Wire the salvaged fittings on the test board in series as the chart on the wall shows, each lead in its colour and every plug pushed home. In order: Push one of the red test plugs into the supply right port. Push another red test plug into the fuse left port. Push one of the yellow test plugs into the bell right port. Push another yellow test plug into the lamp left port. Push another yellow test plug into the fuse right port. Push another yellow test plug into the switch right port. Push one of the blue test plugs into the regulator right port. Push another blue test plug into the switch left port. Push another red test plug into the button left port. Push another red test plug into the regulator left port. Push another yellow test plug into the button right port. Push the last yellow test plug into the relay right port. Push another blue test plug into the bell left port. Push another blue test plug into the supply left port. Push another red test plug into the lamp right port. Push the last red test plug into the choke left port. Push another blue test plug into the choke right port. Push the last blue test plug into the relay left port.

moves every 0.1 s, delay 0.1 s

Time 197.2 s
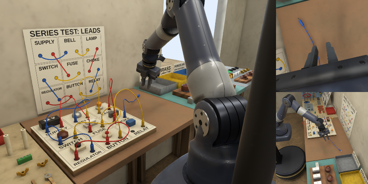C521 R510587512496592540585524453024e533487418

R485516544519474478500
R487515531514479483500
R492512518510486489500
R496509509506492494500
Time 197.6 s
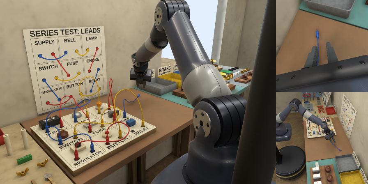C521 R505593530504580560599503489024e525498427

R498505503502496497500
hold
hold
hold
R499503503501502500500
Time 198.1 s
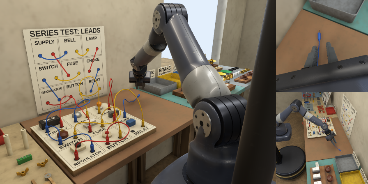C521 R504595531504578563600499495024e524500429

R497508508501504500500
R495515515502507500500
R495521520504509499500
R496525523505510499500
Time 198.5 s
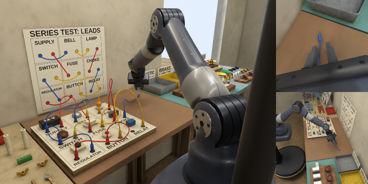C521 R502599535508576564599499489024e522505432

R498524523506510499500
R500521518505508500500
R501515512503505500500
R502508507502502500500
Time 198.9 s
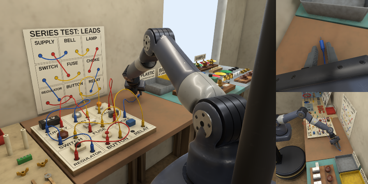C521 R501610545518572567597499475024e517521439

R501505504
hold
hold
R501499499500500500476
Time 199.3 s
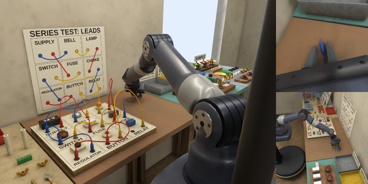C521 R502613547520571568596499473024e516525441

hold
hold
hold
hold
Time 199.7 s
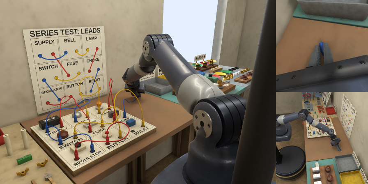C521 R502613547520571568596499473010e516525441

hold
R500495497500500501500
R501489493499501502500
R503482485496502506500
R504476475494504510500
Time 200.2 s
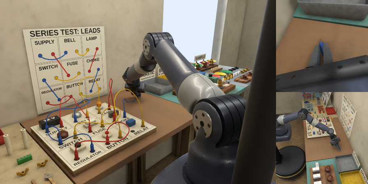C521 R502611546519571568596500472010e517522440

R507470463491507514500
R510466453489509519500
R512464445488511522500
R513466442488512523500
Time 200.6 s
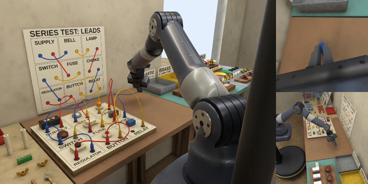C521 R505599531509581558591517463010e523503431

R513467440488513524500
R514468439488514525500
R513469439489516526500
R512471439490517527500
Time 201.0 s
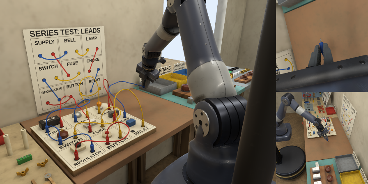C521 R510584505488589544571539442010e534482413

R511472438490518528500
R510474438490518529500
R508477437490520531500
R506480437491522532500
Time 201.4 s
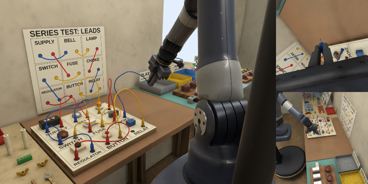C521 R514572478462584540532552421010e545470390

R503487437491522532500
R498496441490519529500
R492510448488514523500
R485524456486508516500
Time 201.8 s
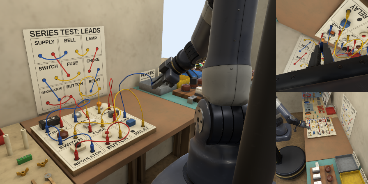C521 R515566451441566546481544412010e549465367

R479536468484500509500
R475543478483493503500
R472545487484490500500
R473544492486490499500
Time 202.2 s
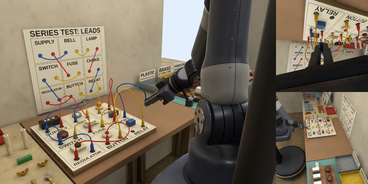C521 R506581436432566533474520406010e547467379

R477537495490491499500
R482528497493493499500
R489518499496496499500
R494510500498498499500
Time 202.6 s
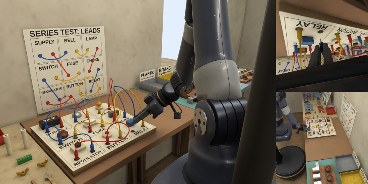C521 R495597434430570512487504401010e541475402

R498504500499499500500
hold
hold
R500499499
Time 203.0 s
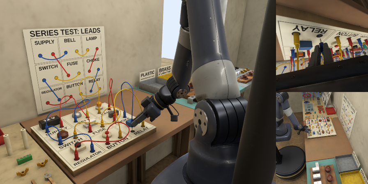C521 R494600434430571509489502401010e539477406

hold
hold
hold
hold
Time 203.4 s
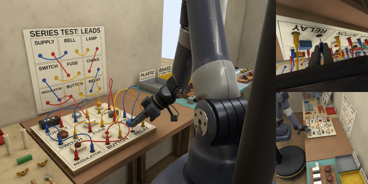C521 R494600434430571509489502401010e539477405

hold
hold
R501503500
R501505500
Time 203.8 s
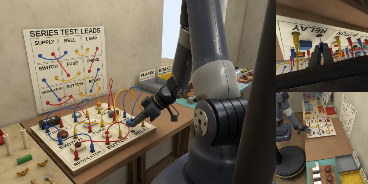C521 R494600434430571509489502401010e539477405

R500506501
R500505500
R500505500
R500506500499500500500
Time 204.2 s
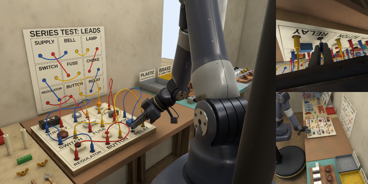C521 R494602434430570510489502401010e539479408

R500509500
R499511500
R499509500
R499509500
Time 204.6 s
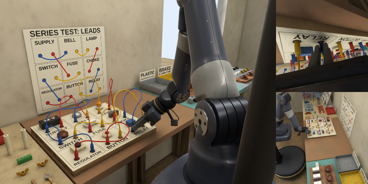C521 R494605434429570509489501401010e538481411

hold
hold
R499502500
R499499500
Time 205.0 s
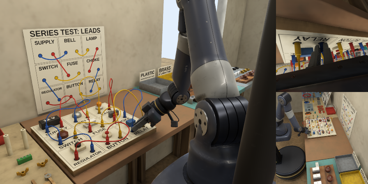C521 R494605434429569509489501401010e538482413

R499498499
hold
hold
R499501500
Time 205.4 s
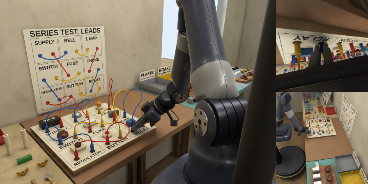C521 R494605434430571509488501401010e538481411

R500503500
R500505500
R499507500
hold
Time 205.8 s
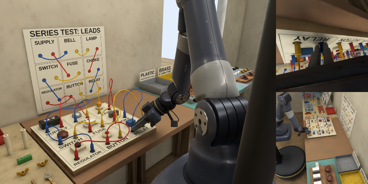C521 R494605434429569509489501401010e538481413

R499506499
R499502499
R499499499500500498500
R499498499
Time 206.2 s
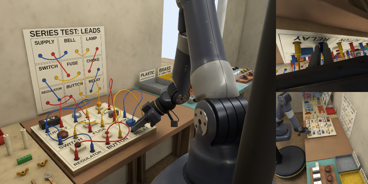C521 R494605434429570509488501401010e538481412

hold
hold
R502493499500500501515
R506486499500500501514
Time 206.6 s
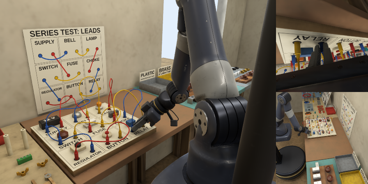C521 R494605434430571509488502401010e538481411

R513474499
R519464500500500502500
R526453499
R531445497500499501500
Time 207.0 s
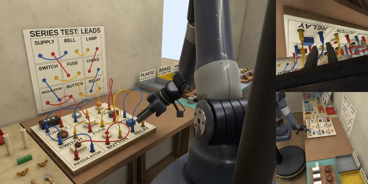C521 R500592434429569510488501401024e543474401

R533444496
R533447496500500499526
R529455495
R523464495499500499500
